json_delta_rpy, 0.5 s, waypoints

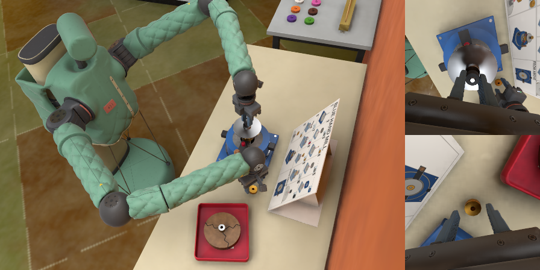R 912 -173 41, 0 0 -100, -55 -83 0, 53. L 827 3 224, 0 0 -100, 87 -49 0, 24. Base. Camera 1124 -789 1288, -33 50 -80, 91 40 -12

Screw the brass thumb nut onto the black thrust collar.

{"right": {"position": {"x": -0.3, "y": 0.2, "z": -1.8}, "rotation": {"roll": 0.1, "pitch": 0.1, "yaw": -19.8}}, "left": {"position": {"x": -0.3, "y": 0.2, "z": -16.1}, "rotation": {"roll": 0.1, "pitch": 0.0, "yaw": 0.0}, "grip": 0.00}}
